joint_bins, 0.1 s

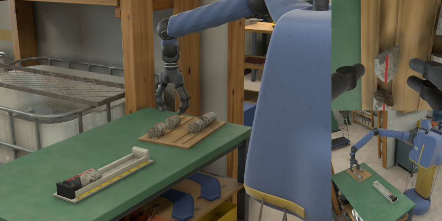R joints 105 35 -128 63 -68 24 -72, 952 -465 947, -1 0 -100, -98 -19 1, 67, tips 0 -46 177, 15 44 178, -15 44 178. Torso joints 727. Base. Camera -567 1261 1644, 64 -71 -29, -75 -66 -3

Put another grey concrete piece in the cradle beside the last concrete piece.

127 128 128 127 129 128 128 106 128 131 128 128 125 128 128 126 128 128 128 128 128
